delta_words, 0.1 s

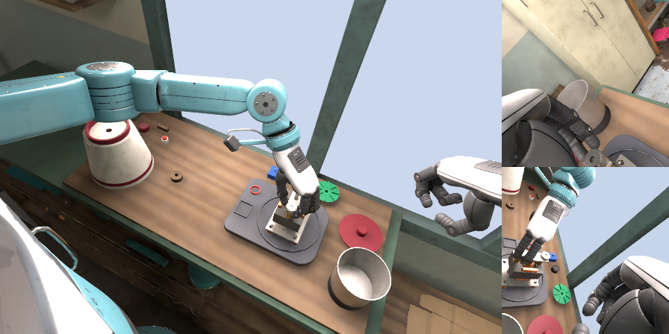R 293 361 228, 0 100 0, -30 0 95, 5, tips 18 33 106, 18 61 108, 6 43 74. L 117 506 328, 2 100 -3, -70 4 72, 19, tips 16 -29 124, 23 -64 126, 5 -62 125. Base. Camera 657, 5 76 64, 100 -7 0

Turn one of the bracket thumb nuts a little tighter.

R right 0 open 1t500500500i500499499m500500500 L right 1 away 1 ccw 20 open 8t500505500i500495500m501494500 B500500500
